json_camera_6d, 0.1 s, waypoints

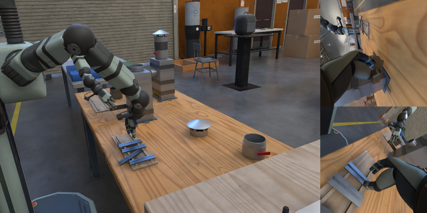R -119 113 1036, 4 94 34, -43 -29 86, 32, tips 12 17 104, 20 62 105, 5 61 105, -8 34 56. L -257 4 1378, 62 62 48, -41 -26 87, 1, tips 13 -32 104, 20 -45 105, 6 -46 105, -8 -35 47. Base. Camera 521, -4 -94 -34
{"right": {"position": [-0.119, 0.113, 1.036], "rotation": [-0.903, 0.179, -0.392, -0.429, -0.291, 0.855], "gripper": 0.032, "thumb": [0.012, 0.017, 0.104], "index": [0.020, 0.062, 0.105], "middle": [0.005, 0.061, 0.105], "ring": [-0.008, 0.034, 0.056]}, "left": {"position": [-0.257, 0.004, 1.378], "rotation": [-0.668, 0.738, -0.096, -0.413, -0.260, 0.873], "gripper": 0.001, "thumb": [0.013, -0.032, 0.104], "index": [0.020, -0.045, 0.105], "middle": [0.006, -0.046, 0.105], "ring": [-0.008, -0.035, 0.047]}, "base": [0.000, 0.000, 0.000]}

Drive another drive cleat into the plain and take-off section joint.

{"right": {"position": [-0.120, 0.113, 1.036], "rotation": [-0.902, 0.175, -0.395, -0.431, -0.299, 0.852], "gripper": 0.033, "thumb": [0.012, 0.016, 0.104], "index": [0.020, 0.062, 0.105], "middle": [0.006, 0.061, 0.105], "ring": [-0.009, 0.034, 0.055]}, "left": {"position": [-0.252, 0.003, 1.380], "rotation": [-0.664, 0.741, -0.101, -0.406, -0.244, 0.881], "gripper": 0.000, "thumb": [0.014, -0.043, 0.100], "index": [0.019, -0.041, 0.103], "middle": [0.005, -0.041, 0.103], "ring": [-0.008, -0.035, 0.047]}, "base": [0.000, 0.000, 0.000]}
